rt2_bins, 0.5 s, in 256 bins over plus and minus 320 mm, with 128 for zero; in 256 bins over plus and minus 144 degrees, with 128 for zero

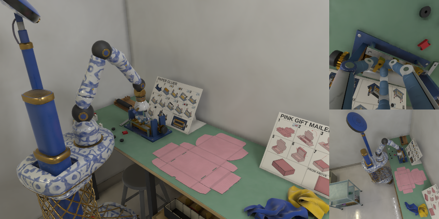R 408 -121 110, 8 3 -100, 35 93 6, 9, tips 0 -23 146, 5 3 147, -7 4 147. Base. Camera -823 -1084 915, 76 49 -43, 52 -85 -6

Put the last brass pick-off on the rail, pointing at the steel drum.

0 128 129 126 128 128 131 255 128 128 128 128 128 128 128 128 128 128 128 128
